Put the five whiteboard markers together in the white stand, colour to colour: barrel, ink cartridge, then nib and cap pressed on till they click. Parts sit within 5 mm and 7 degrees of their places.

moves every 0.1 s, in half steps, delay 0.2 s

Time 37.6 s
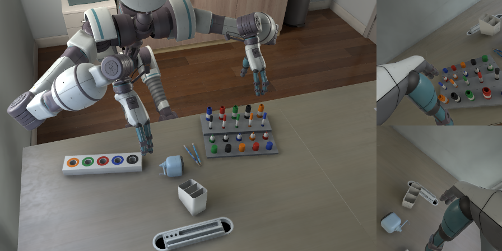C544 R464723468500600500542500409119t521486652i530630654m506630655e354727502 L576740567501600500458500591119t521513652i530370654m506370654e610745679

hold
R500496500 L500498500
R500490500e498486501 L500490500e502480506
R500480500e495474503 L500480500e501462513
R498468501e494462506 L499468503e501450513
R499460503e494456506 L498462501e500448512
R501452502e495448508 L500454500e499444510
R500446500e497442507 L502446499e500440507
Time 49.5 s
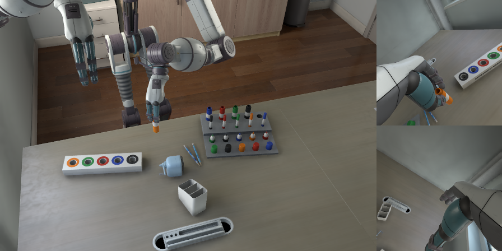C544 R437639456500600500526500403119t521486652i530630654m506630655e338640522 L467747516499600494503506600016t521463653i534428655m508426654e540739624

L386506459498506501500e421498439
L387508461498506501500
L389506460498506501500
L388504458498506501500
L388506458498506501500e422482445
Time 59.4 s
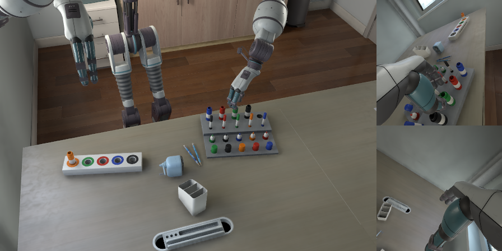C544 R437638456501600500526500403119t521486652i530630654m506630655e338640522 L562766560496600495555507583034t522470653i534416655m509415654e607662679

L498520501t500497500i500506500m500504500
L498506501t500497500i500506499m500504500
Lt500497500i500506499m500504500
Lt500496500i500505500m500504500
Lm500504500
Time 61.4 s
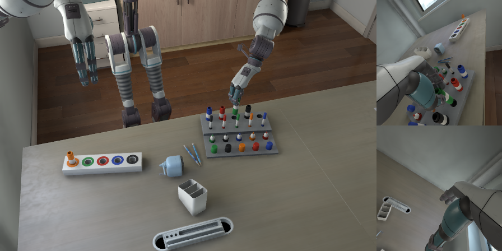C544 R437638456501600500526500403119t521486652i530630654m506630655e338640522 L561753560496600494555507583015t522461653i534429654m509423654e607658683

L412456459e503500446
L398484452
L393500452
L393508452
L391508453
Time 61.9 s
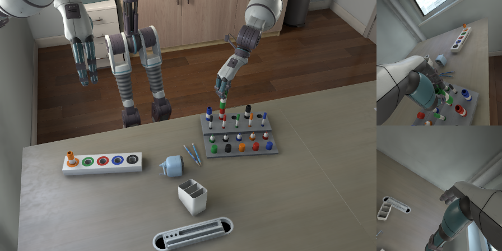C544 R437639455501600500526500403119t521486652i530630654m506630655e338640522 L540743550496600495555506583015t522461653i534429654m509423654e608658670

L391508453e482534405
L391510453e476534404
L393510452e471536402
L393510452e466542403
L391508453e460544404
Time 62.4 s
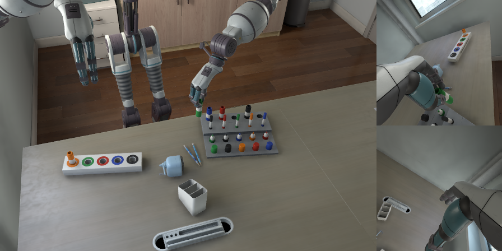C544 R437638456501600500526500403119t521486652i530630654m506630655e338640522 L513745537496600495555506583015t522461653i534429654m509423654e603667645

L391508453e453544404
L393506452e448540408
L393510452e443542408
L391510453e437540410
L391510453e434538412
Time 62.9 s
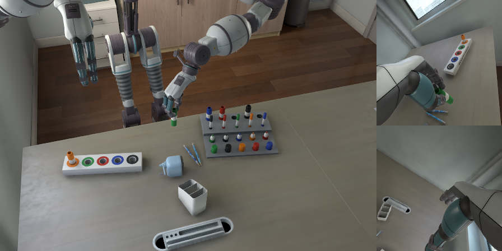C544 R437639456500600500526500403119t521486652i530630654m506630655e338640522 L487747525496600495555506583015t522461653i534429654m509423654e591678621

L393508452e429534415
L393510452e424534418
L391508453e420530420
L394508454e416528425
L393510455e414526429
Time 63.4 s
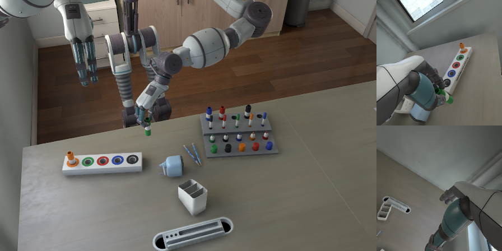C544 R437638456500600500526500403119t521486652i530630654m506630655e338640522 L460750512496600495555506583015t522461653i534429654m509423654e572686599

L393510452e409522432
L393508452e405518437
L393508452e403516441
L393508452e400514445
L393512452e398514449
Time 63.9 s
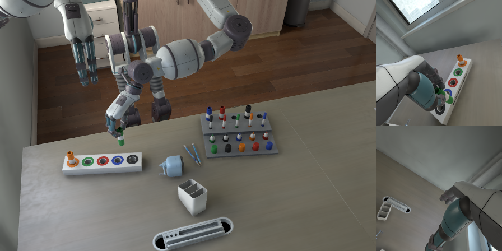C544 R437638456500600500526500403119t521486652i530630654m506630655e338640522 L433752500496600495555506583015t522461653i534429654m509423654e549690581

L396514453e398514456
L401520454e398512463
L420528464e414514474
L447532477
L476528489
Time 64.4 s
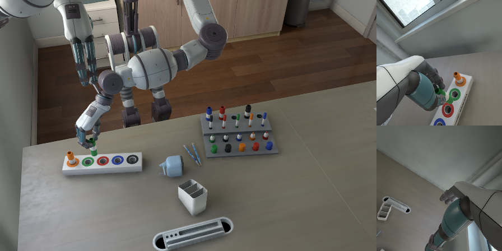C544 R437638456501600500526500403119t521486652i530630654m506630655e338640522 L408756489496600495555506583015t522461653i534429654m509423654e524693570

L494514494
hold
hold
L501502502
hold
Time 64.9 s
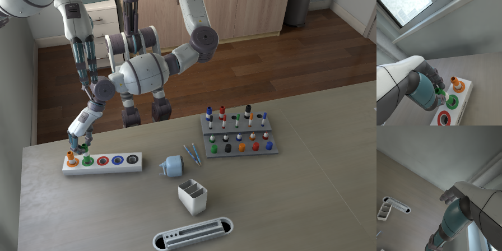C544 R437638456501600500526500403119t521486652i530630654m506630655e338640522 L405760487496600495555507583015t522461653i534429654m509423654e520695570

hold
L498504501499500498500
L494508502500500496500
L494512502
L496516500501500497500
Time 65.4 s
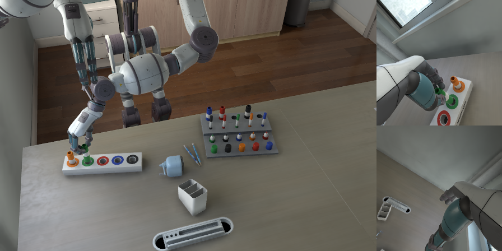C544 R437639456501600500526500403119t521486652i530630654m506630655e338640522 L404761487497600494555506583015t522461653i534429654m509423654e519696570

L500522500
L498524501
L500528500
L500532500
L500528500
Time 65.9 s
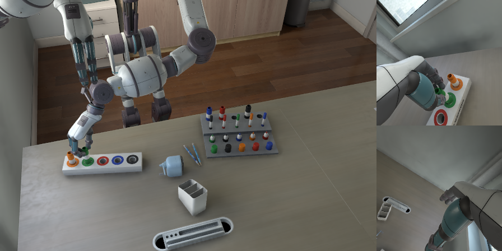C544 R437639456501600500526500403119t521486652i530630654m506630655e338640522 L404766487499600495555505583015t522461653i534429654m509423654e517698570

L500520500e495520510
L500510500e497516509
hold
hold
hold
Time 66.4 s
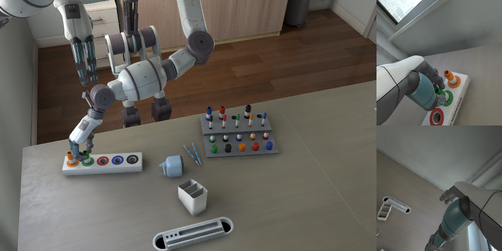C544 R437638456501600500526500403119t521486652i530630654m506630655e338640522 L404770487499600495555505583015t522461653i534429654m509423654e516702572

L500500500t501491497i499504499m499505498
Lt500497499i500501499m500502499
Lt500501500i500499500m500499500
hold
Li500499500m500499500
Lt500501500i500499500m500499500
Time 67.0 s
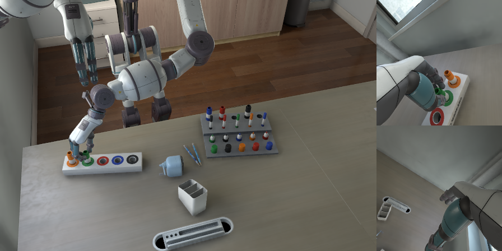C544 R437639456501600500526500403119t521486652i530630654m506630655e338640522 L404770487499600494555505583018t522463653i534428654m509422654e516702572

Lt500503500i500497500m500497500
Lt500508500i500490500m500493500
Li500487500m500492500
Lt500504500m500495500
hold
L500484500
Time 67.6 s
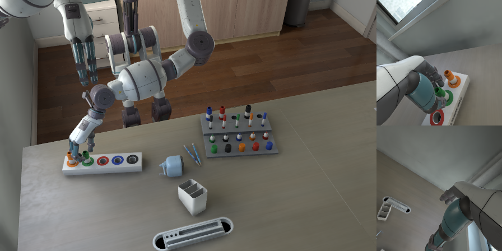C544 R437639456501600500526500403119t521486652i530630654m506630655e338640522 L404770487499600494555505583035t521470653i534416654m509414654e516702572

L500458500
L515432505
L541422519
L572434534e586468511
L596460545e606476527
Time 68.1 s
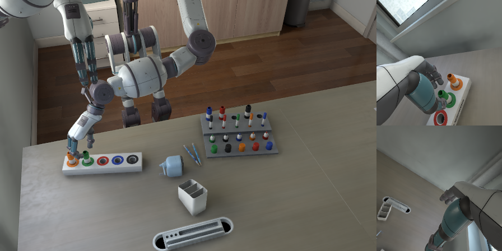C544 R437638455501600500526500403119t521486652i530630654m506630655e338640522 L406761488499600494555506583037t521471653i534413654m509413654e521698572

L609484551e611488543
L613500553e611498555
L613504553e608496561
L613508553503502501500e606492565
L612508556e602490570
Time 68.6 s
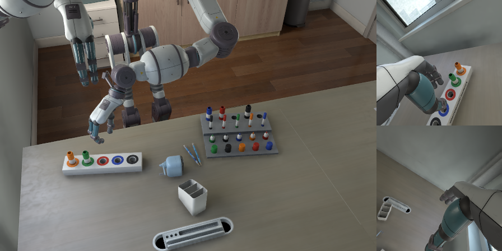C544 R437639456501600500526500403119t521486652i530630654m506630655e338640522 L430753500498600493555506583037t521471653i534413654m509413654e548695583

L614508555503500501500e598488575
L614506555e594484580
L613506553e591478582
L611508555e586476585
L611508555e583474589
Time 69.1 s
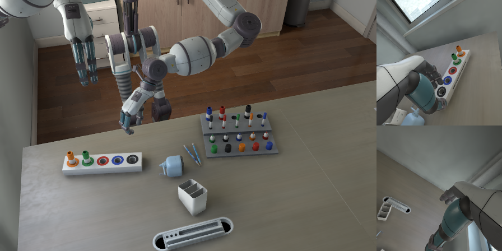C544 R437638456501600500526500403119t521486652i530630654m506630655e338640522 L458754514498600494555506583037t521471653i534413654m509413654e572691602

L613506553501500502500e578470592
L613504553e573464596
L613504553e567460597
L610504553e560458597
L611508555503500501500e554458596
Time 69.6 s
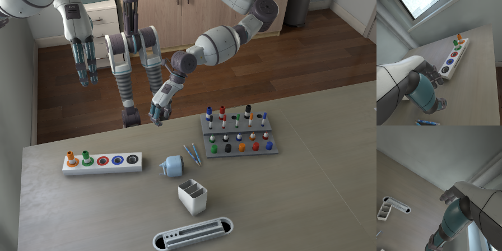C544 R437639456501600500526500403119t521486652i530630654m506630655e338640522 L485756528497600494555507583037t521471653i534413654m509413654e591684626

L612506552e548454597
L613504551e543452596
L612504552e537450595
L611508555e532452594
L612504552e526452593
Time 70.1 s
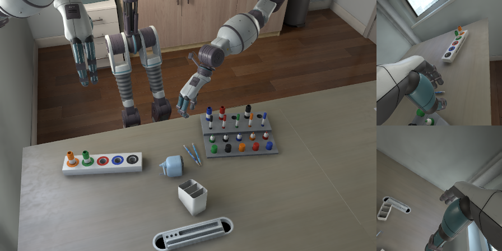C544 R437638456501600500526500403119t521486652i530630654m506630655e338640522 L513757541497600494555507583037t521471653i534413654m509413654e603673651

L609504551501500502500e519454588
L605512552e514462581
L591516541e509474566
L564522530e503488541
L534520516e500496519
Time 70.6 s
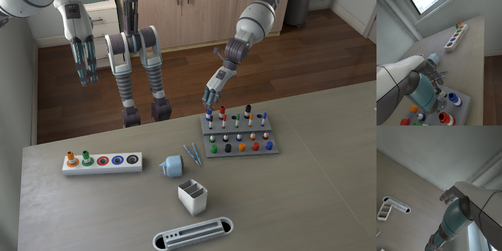C544 R437638456501600500526500403119t521486652i530630654m506630655e338640522 L540758555496600494555507583037t521471653i534413654m509413654e607663672

L513512506
hold
hold
hold
L501522502t500498500m500501500
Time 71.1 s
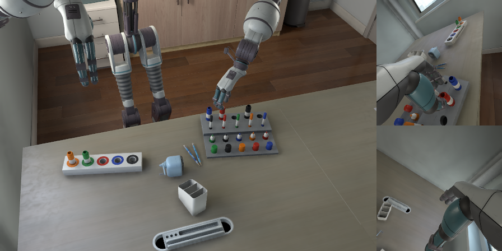C544 R437639456501600500526500403119t521486652i530630654m506630655e338640522 L546762558496600494555507583037t521471653i534413654m509413654e607662675

L503542501t500495500i499503500m500504500
L503548501
L502534499t500496500m500504500
L500520500t500497500i500503500m500504500
Lt500497500m500504500
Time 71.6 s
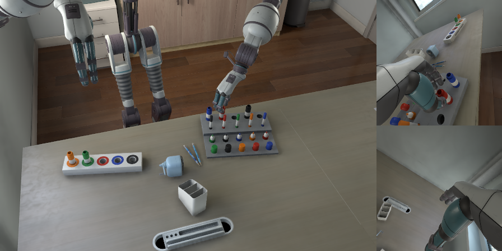C544 R437639456501600500526500403119t521486652i530630654m506630655e338640522 L547769558496600495555507583030t522466653i533416654m509417654e607665673

Lt500497500i500503500m500504500
Lt500497500i500503500m500504500
Lt500497500m500504500
Lt500501500i500503501m499500500
Li500503501m500499500
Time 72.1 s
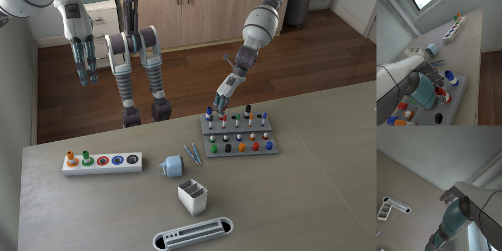C544 R437638456501600500526500403119t521486652i530630654m506630655e338640522 L547770558496600495555507583021t522462653i533420654m509423654e607666672

Li500504500
Li500506500
Li500506500
Lt500499500i500501500m500501500
Lt500494499i500501499m500503499
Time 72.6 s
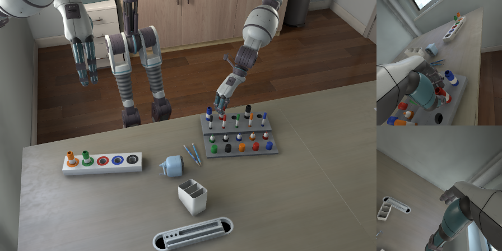C544 R437639456501600500526500403119t521486652i530630654m506630655e338640522 L547770558496600495555507583020t522464653i534425655m509422655e607666672

Lt501489497i499503498m500505498
Lt501487497i499505498m499505498
Lt501491498m499504499
hold
hold
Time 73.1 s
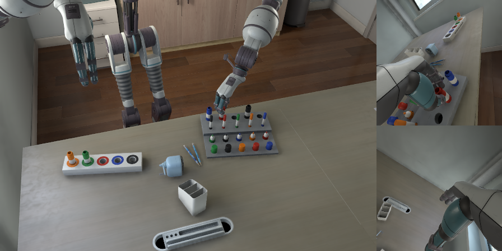C544 R437639456501600500526500403119t521486652i530630654m506630655e338640522 L547770558496600495555507583016t522461653i534425655m509424654e607666672

L500472500
L500442500
L502408499
L494396499e507458522
L471396485
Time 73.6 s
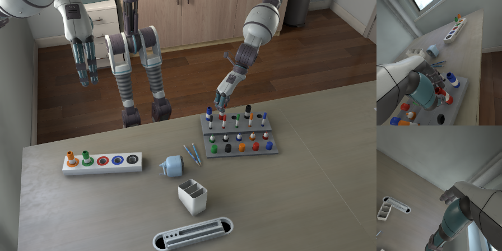C544 R437638455501600500526500403119t521486652i530630654m506630655e338640522 L547763558496600494555507583016t522461653i534426655m508424654e607662676

L446412471t501489497i499506498m500505498
L417448456t501488497i499507498
L402478444t501492498i499505499m500503499
L391502442t501491498m500504499e487530394
L391508442t501492498i499505498e482534390
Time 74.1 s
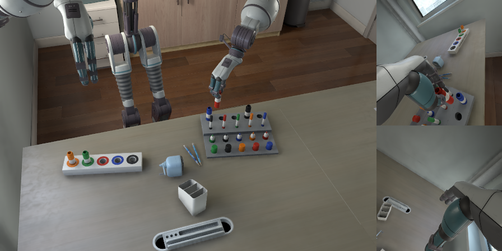C544 R437638456501600500526500403119t521486652i530630654m506630655e338640522 L535743552496600495555507583016t522461653i534426655m509424654e607660666

L392512443t501490498i499506498m500504498e475538390
L391514444t501489497i499506498m500505498e467546393
L392510443t501487497i499507498e461544395
L391510444m500505498e455544396
L392514443e448546398
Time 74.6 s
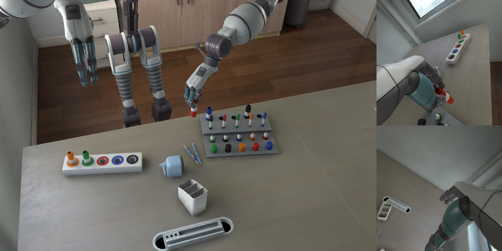C544 R437638456501600500526500403119t521486652i530630654m506630655e338640522 L508745537496600495555506583016t521461653i534426655m509425654e601669639

L393512441e441544400
L392512443e436540404
L392512446e431540404
L392512443e426538407
L392514443e422536412
